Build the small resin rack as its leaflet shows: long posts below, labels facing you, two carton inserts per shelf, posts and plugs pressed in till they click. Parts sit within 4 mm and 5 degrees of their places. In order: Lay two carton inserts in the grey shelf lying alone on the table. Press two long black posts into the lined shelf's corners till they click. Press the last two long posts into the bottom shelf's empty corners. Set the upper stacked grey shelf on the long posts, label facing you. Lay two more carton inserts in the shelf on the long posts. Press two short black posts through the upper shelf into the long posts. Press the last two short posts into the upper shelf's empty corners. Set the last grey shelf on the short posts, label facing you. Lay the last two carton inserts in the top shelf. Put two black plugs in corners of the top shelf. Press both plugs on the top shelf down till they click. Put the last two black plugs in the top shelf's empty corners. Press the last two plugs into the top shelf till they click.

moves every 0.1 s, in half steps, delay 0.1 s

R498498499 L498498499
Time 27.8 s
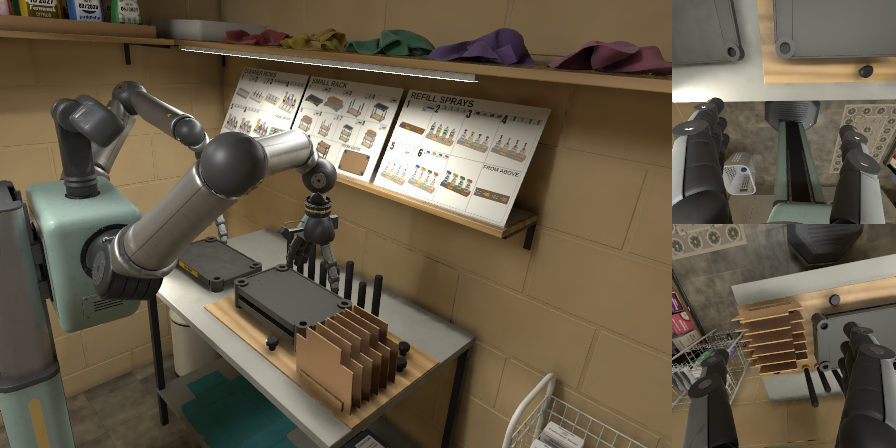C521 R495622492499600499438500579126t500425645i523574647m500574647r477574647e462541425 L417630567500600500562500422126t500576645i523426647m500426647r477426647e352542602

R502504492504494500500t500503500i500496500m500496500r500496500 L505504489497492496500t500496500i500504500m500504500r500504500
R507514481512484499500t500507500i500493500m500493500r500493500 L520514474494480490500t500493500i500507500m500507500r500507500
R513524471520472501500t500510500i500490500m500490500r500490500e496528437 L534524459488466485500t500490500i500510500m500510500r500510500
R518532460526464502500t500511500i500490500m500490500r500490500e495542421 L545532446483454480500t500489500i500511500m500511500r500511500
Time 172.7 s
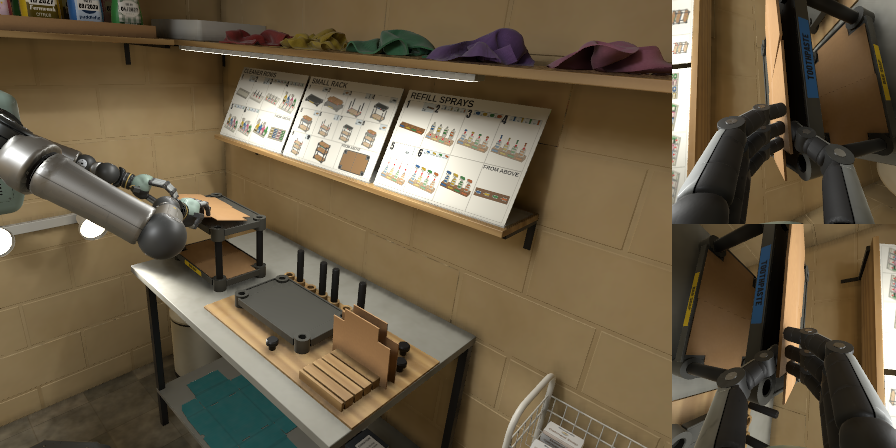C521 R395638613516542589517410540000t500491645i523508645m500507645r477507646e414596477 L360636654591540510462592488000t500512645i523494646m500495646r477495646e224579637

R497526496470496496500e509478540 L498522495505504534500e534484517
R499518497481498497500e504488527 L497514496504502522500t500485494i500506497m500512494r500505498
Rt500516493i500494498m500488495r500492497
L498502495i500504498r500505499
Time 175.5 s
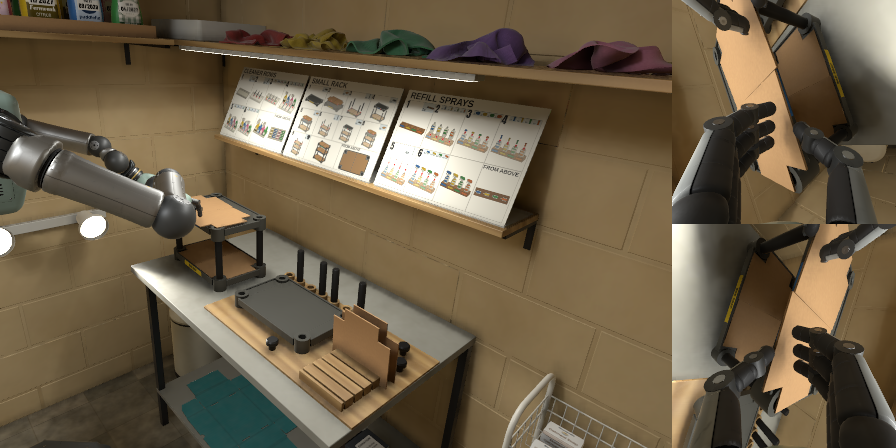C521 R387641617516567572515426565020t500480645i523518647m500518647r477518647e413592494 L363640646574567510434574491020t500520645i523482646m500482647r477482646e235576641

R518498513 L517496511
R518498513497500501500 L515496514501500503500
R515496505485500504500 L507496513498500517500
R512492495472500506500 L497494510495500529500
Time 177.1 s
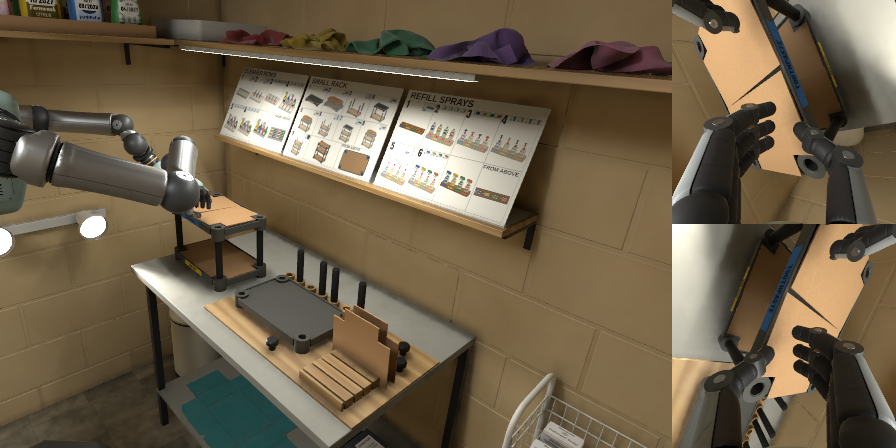C521 R393634622513581557517441579020t500480645i523518647m500518647r477518647e412583511 L368633651558581508420559489020t500520645i523482646m500482647r477482646e252570645

L501498498
R499498497
hold
hold
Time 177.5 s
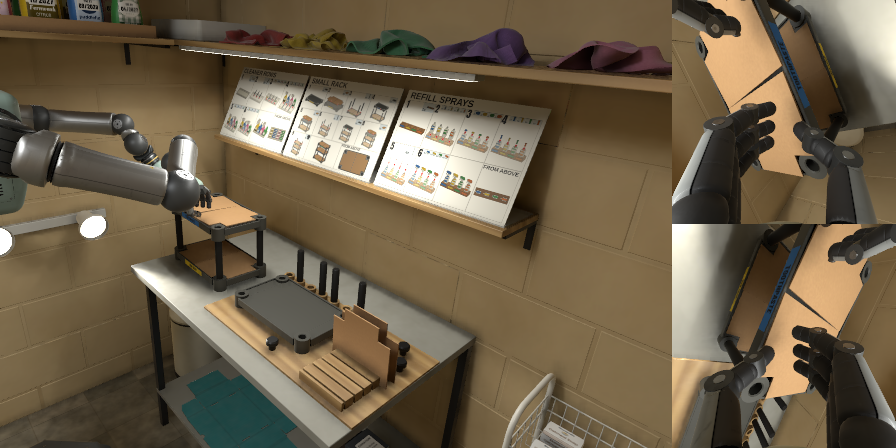C521 R393635622513581557517442579020t500480645i523518647m500518647r477518647e411582512 L369633651558581508420559489020t500520645i523482646m500482647r477482646e252570645

R498496495
L498496495
R500496496
hold
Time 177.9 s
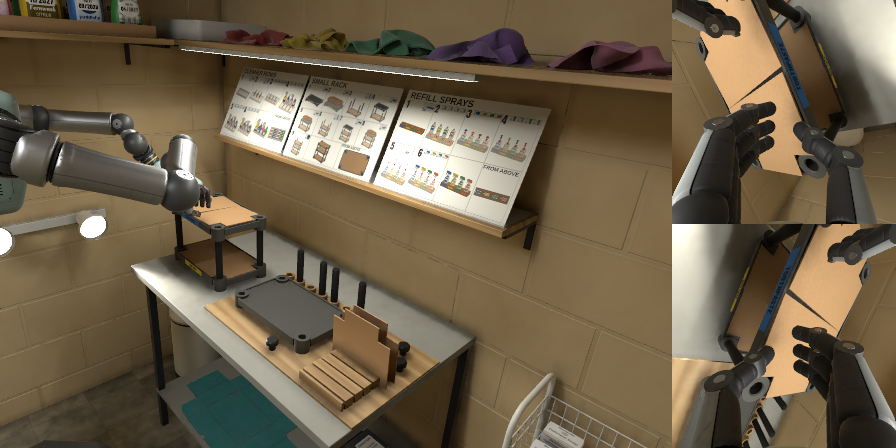C521 R393634622513581557517441579020t500480645i523518647m500518647r477518647e411582512 L368633651558581508420559489020t500520645i523482646m500482647r477482646e252570645

R500498496
hold
R510498498
R527498500
R547498501e510488489
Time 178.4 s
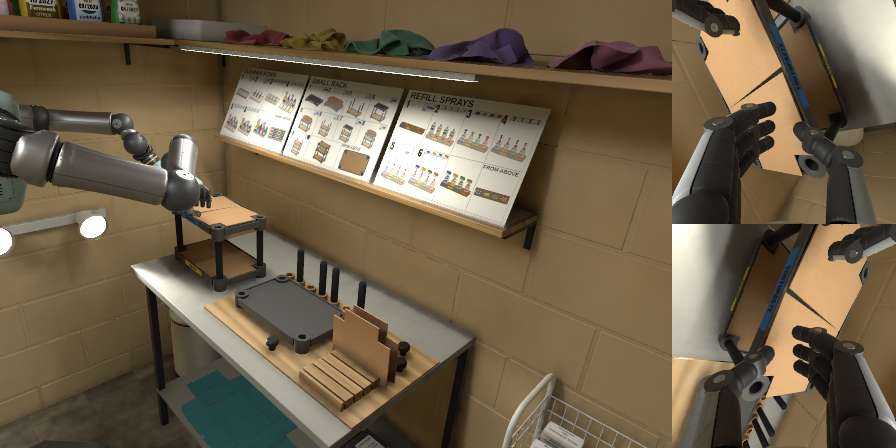C521 R394634622513581557517442579020t500480645i523518647m500518647r477518647e412582511 L368632651558581508420559489020t500520645i523482646m500482647r477482646e252570645

R564498501e513482488
R572498503
R570498504
R555506503 L499498497
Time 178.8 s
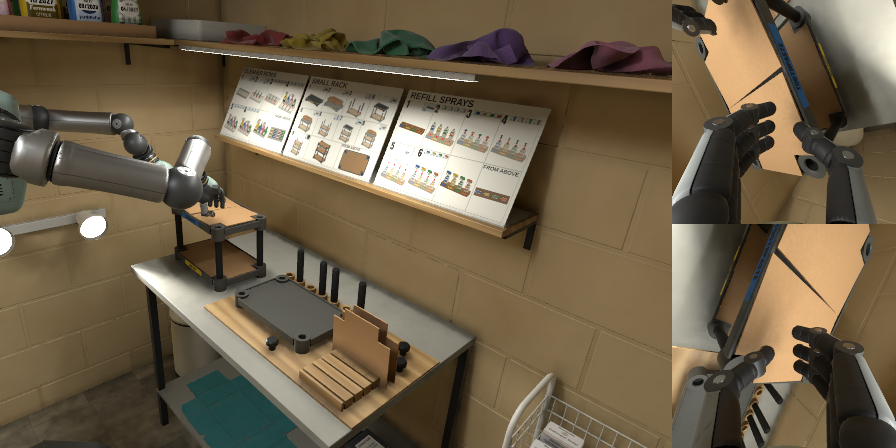C521 R407634623513581557517442579020t500480645i523518647m500518647r477518647e414579509 L368633651558581508420559489020t500520645i523482646m500482647r477482646e252570645

R529518501
R510522498
R503516499
R501512498
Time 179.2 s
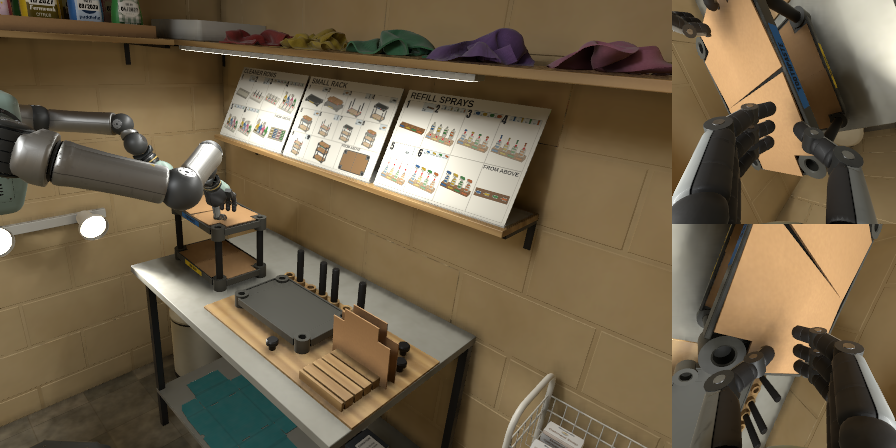C521 R415638624513581557517442579020t500480645i523518647m500518647r477518647e414580508 L368633651558581508420559489020t500520645i523482646m500482647r477482646e252570645

R500508500
R501498498
R499482497
R487470495
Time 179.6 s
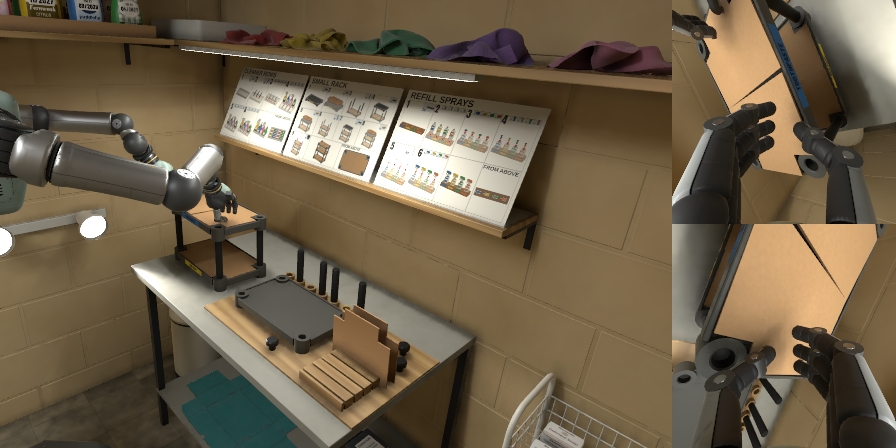C521 R415639624513581557517442579019t500481645i523518647m500518647r477518647e414580508 L368633651558581508420559489020t500520645i523482646m500482647r477482646e252570645

R462468492
R438478489
R420488491
R421498492
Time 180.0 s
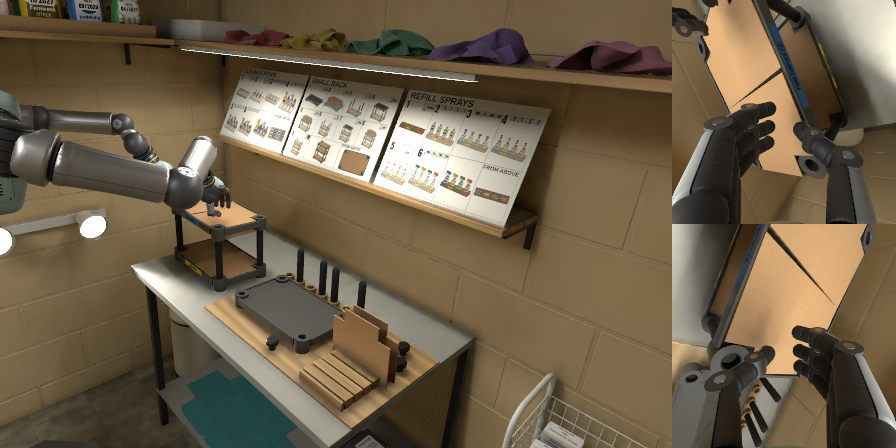C521 R408634623513581557517441579020t500480645i523518647m500518647r477518647e414580509 L368633651558581508420559489020t500520645i523482646m500482647r477482646e252570645

R436500494
R455500495
R482500495
hold
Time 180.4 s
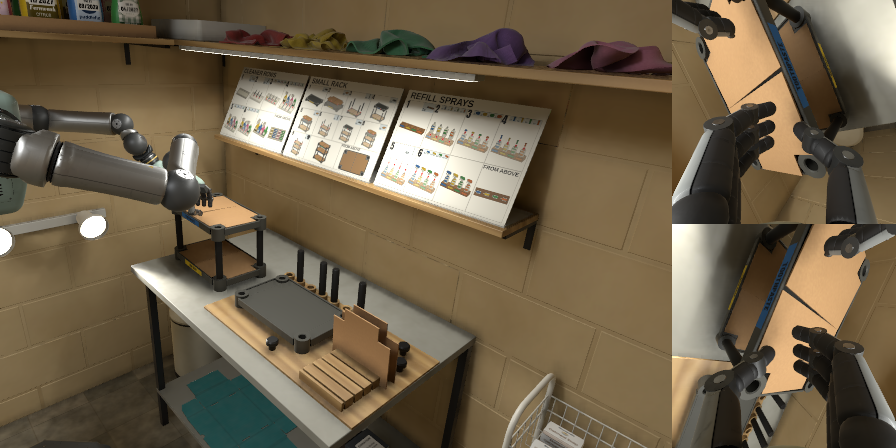C521 R394634622514581557517441579020t500480645i523518647m500518647r477518647e412582512 L368633651558581508420559489020t500520645i523482646m500482647r477482646e252570645

hold
hold
hold
hold
R501498498e501494503
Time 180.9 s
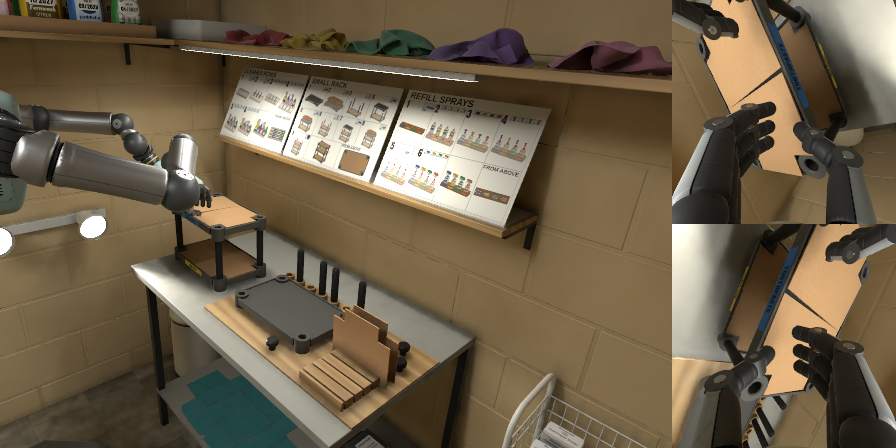C521 R393634622513581557517441579020t500480645i523518647m500518647r477518647e411582512 L368633651558581508420559489020t500520645i523482646m500482647r477482646e252570645

Re501494503
hold
hold
R518500513496494500500 L511498514500506504500
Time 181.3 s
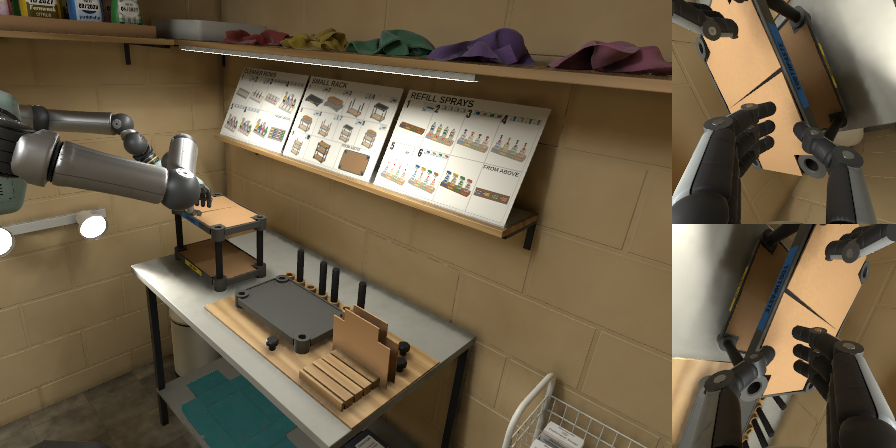C521 R394634622513581557517442579020t500480645i523518647m500518647r477518647e412581512 L368633651558581508420559489020t500520645i523482646m500482647r477482646e252570645

R537502530490486502500 L522498536502516510500
R554502545486478502500 L535500556501524516500
R563506552481474502500 L539504565500526518500
R560512550482476500500 L537506559501524516500
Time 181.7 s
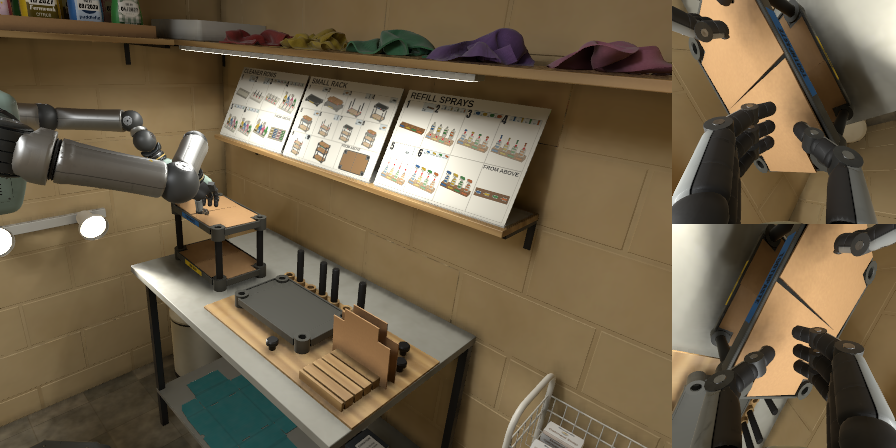C521 R400635628507585552510447584020t500480645i523518647m500518647r477518647e410577518 L372633658553585502415553498020t500520645i523482646m500482647r477482646e261568645

R547520540486478502500e452448581 L529512548502520514500
R529522522491486500500 L515516528502512510500
R513520502 L502518505
R499516493 L499514493
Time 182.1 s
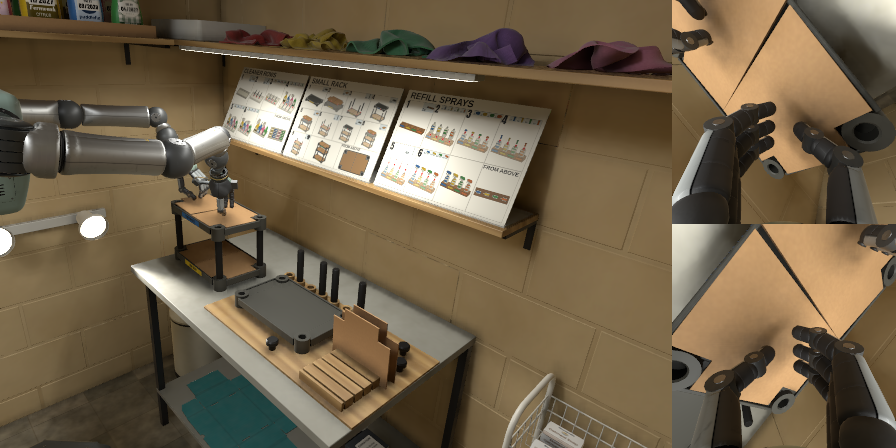C521 R411639638499590543496457590020t500480645i523518647m500518647r477518647e402567533 L379637669544590494411544511020t500520645i523482646m500482647r477482646e280563643

L504506488
R500504496 L509506487500500500500
L511506488
Rt500497501 L511506488t500502501
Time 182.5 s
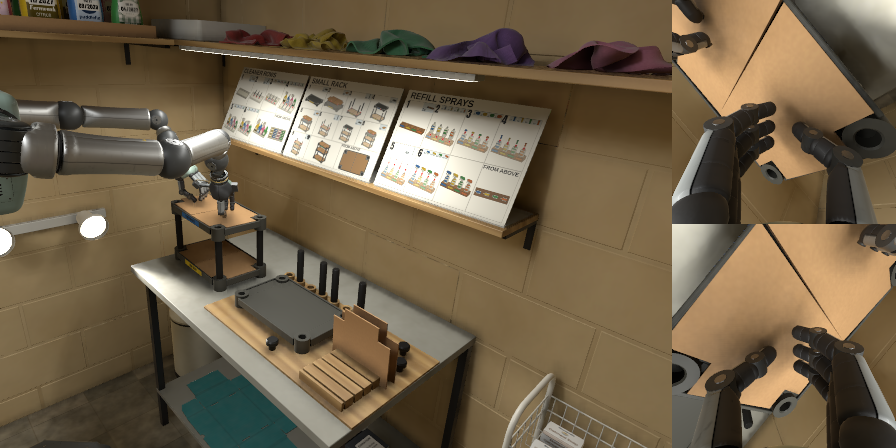C521 R411641637499590543496457590018t500482644i523518647m500518647r477518647e401568534 L380638667544590494411544511019t500518644i523482646m500482647r477482646e281564642

L508508488
Rt500496502 L507508486t500503501
R499502497 L510508485t500504501
R499490497t500495502 L506496488
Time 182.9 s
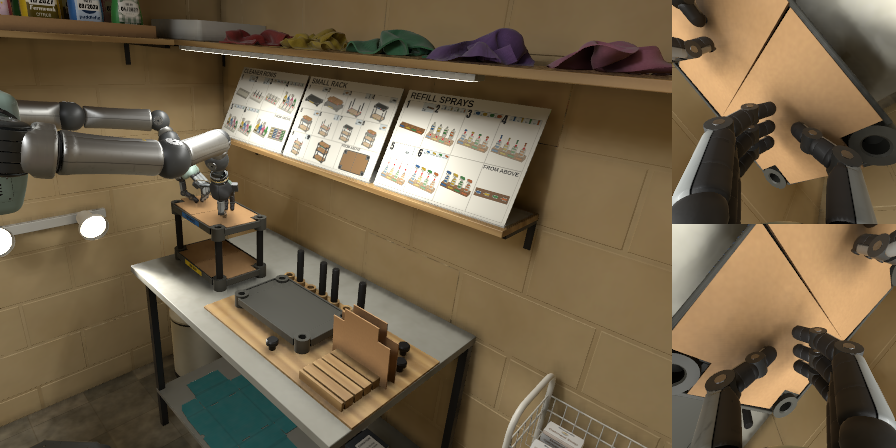C521 R411641637499590543496457590018t500482644i523518647m500518647r477518647e401568534 L382639666544590495411544511017t500517644i523482646m500482647r477482646e282565642

R498476495t500495502 L502480492t500506502e503486499
R482468482506508501500t500497501 L487470482501492494500e465492512
R460466464512516499500t500501500 L468468466499484488500t500501500
R445476445515524496500t500502499 L450480452499478484500t500499500
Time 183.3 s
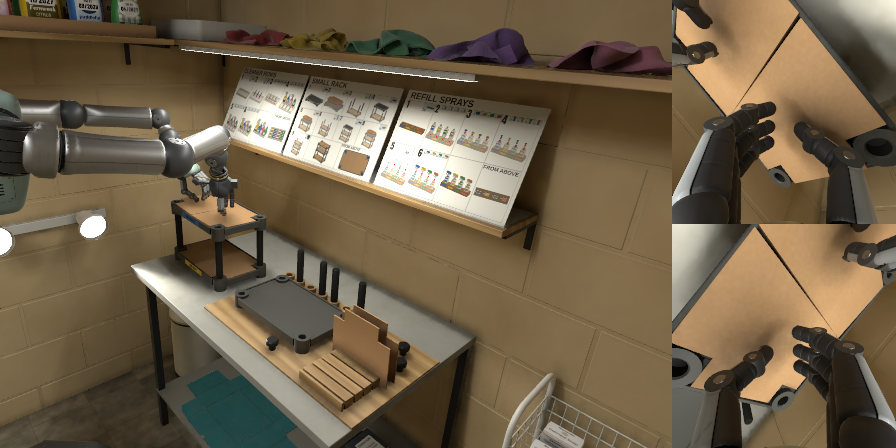C521 R410637637500590544498456590022t500478646i523518647m500518647r477518647e404568531 L382636664545589495411545509022t500521645i523482646m500482647r477482646e279563643

R435486438520528496500 L446488443501474480500
R438498444519524498500 L452496449500474482500t500498500
R452500458513518500500 L463498461498480486500
R473502478508512502500 L480500478499488493500
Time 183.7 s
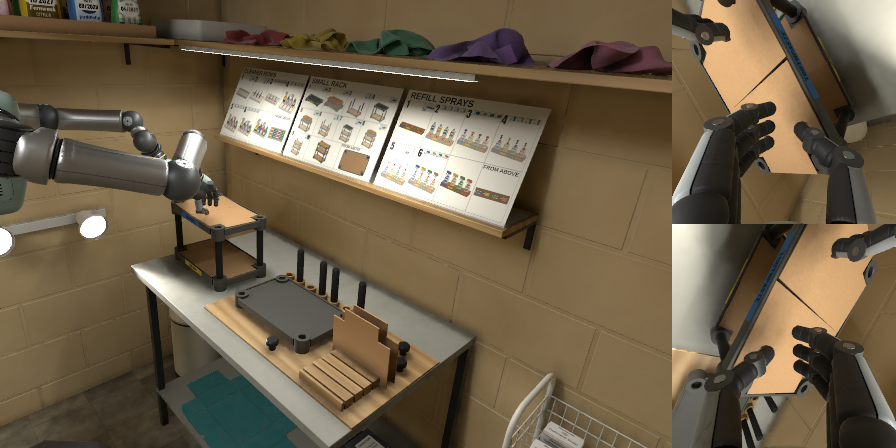C521 R397634625512583554513444582020t500480645i523518647m500518647r477518647e411578515 L371633654556583505418556493021t500521645i523482646m500482647r477482646e257569645

R493502492 L496502491499496497500
hold
hold
L497496496
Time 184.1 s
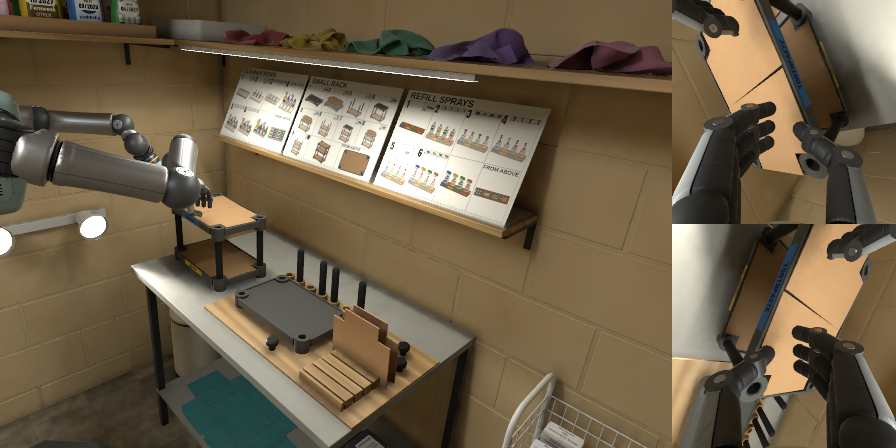C521 R394635623514581557518442579020t500480645i523518647m500518647r477518647e412581513 L369633652558581508420559489020t500520645i523482646m500482647r477482646e252570645

hold
R497496496
R497496496 L499496497
hold
